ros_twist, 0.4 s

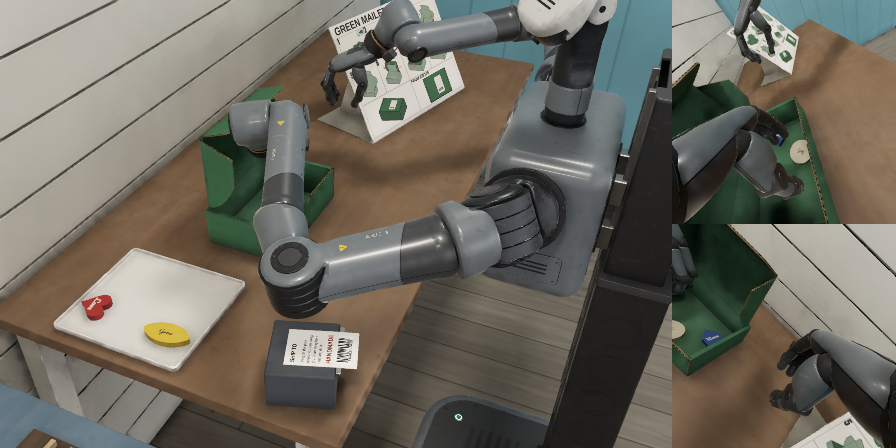R 542 -301 955, 6 2 -100, 98 18 6, 31, tips 17 23 123, 26 70 124, 6 71 125, -15 71 121. L 539 -5 901, -8 1 -100, -24 97 3, 64, tips 17 -6 124, 27 -87 125, 6 -87 125, -16 -87 121. Base. Camera -11 1026 1682, 32 -74 -60, -92 -40 1

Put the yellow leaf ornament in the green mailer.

right_twist: {linear: {x: 0.000, y: 0.000, z: 0.000}, angular: {x: 0.00, y: 0.00, z: 0.00}}
right_gripper: {position: 0.032}
right_thumb: {thumb_x: 0.000, thumb_y: 0.000, thumb_z: 0.000}
right_index: {index_x: 0.000, index_y: 0.000, index_z: 0.000}
right_middle: {middle_x: 0.000, middle_y: 0.000, middle_z: 0.000}
right_ring: {ring_x: 0.000, ring_y: 0.000, ring_z: 0.000}
left_twist: {linear: {x: -0.025, y: 0.228, z: 0.001}, angular: {x: -0.01, y: 0.18, z: -0.09}}
left_gripper: {position: 0.065}
left_thumb: {thumb_x: 0.000, thumb_y: 0.000, thumb_z: 0.000}
left_index: {index_x: 0.000, index_y: 0.000, index_z: 0.000}
left_middle: {middle_x: 0.000, middle_y: 0.000, middle_z: 0.000}
left_ring: {ring_x: 0.000, ring_y: 0.000, ring_z: 0.000}
cmd_vel: {linear: {x: 0.000, y: 0.000}, angular: {z: 0.000}}
